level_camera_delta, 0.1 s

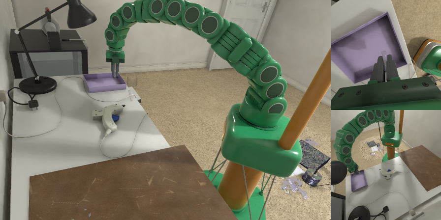R -194 554 1150, 1 100 0, 97 -1 22, 10. Camera 1388, 8 54 84, 99 -15 0

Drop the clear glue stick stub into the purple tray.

R485518527501496501491
